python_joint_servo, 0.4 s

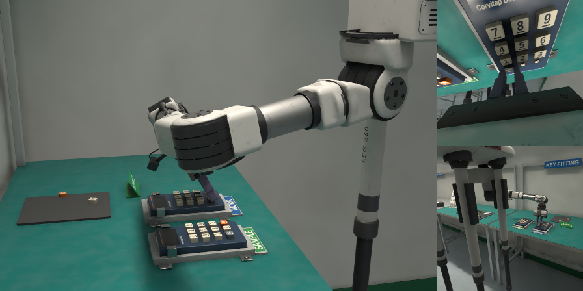R joints -15 82 98 114 -108 -85 90, 463 -288 49, -47 5 -88, -12 -99 0, 17. Torso joints 654. Base. Camera 844 863 508, -32 -91 -27, -94 33 0
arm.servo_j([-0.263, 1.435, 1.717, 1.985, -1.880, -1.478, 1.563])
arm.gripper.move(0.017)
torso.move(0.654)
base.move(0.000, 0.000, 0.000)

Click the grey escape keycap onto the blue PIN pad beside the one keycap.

arm.servo_j([-0.257, 1.431, 1.747, 1.974, -1.866, -1.456, 1.575])
arm.gripper.move(0.000)
